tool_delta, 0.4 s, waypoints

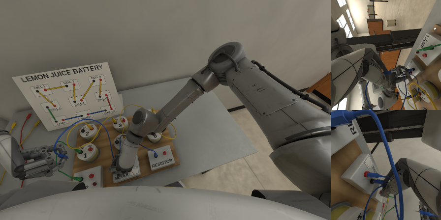R -203 525 102, -74 66 -10, 13 -1 -99, 0, tips 18 42 122, 19 57 124, 7 47 74, -11 44 66. L -313 390 104, 75 56 35, -42 0 91, 0, tips 18 -38 122, 19 -60 123, 7 -48 68, -11 -46 61. Base. Camera 618, 0 81 59, 100 0 0

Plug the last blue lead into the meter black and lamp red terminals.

R510500509501501500501t501510497i502490495m500500497r500501497 L500500500500500500501t501488496i502512494m500500500r500501501 B500500500
